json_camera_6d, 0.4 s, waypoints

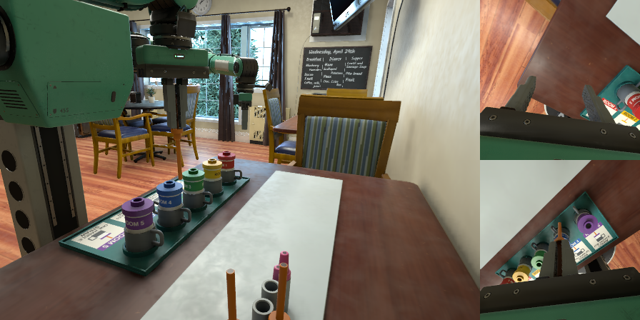R -113 -70 483, -2 96 28, -81 15 -57, 7. L 17 -137 1045, -2 96 28, 0 28 -96, 72. Base. Camera 326, 2 -96 -28
{"right": {"position": [-0.113, -0.070, 0.483], "rotation": [0.585, 0.236, -0.776, -0.811, 0.151, -0.565], "gripper": 0.007}, "left": {"position": [0.017, -0.137, 1.045], "rotation": [1.000, 0.020, 0.006, 0.000, 0.284, -0.959], "gripper": 0.072}, "base": [0.000, 0.000, 0.000]}

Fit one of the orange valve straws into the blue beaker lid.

{"right": {"position": [-0.154, -0.080, 0.552], "rotation": [0.585, 0.242, -0.774, -0.811, 0.152, -0.566], "gripper": 0.005}, "left": {"position": [0.017, -0.137, 1.045], "rotation": [1.000, 0.020, 0.006, 0.000, 0.283, -0.959], "gripper": 0.072}, "base": [0.000, 0.000, 0.000]}
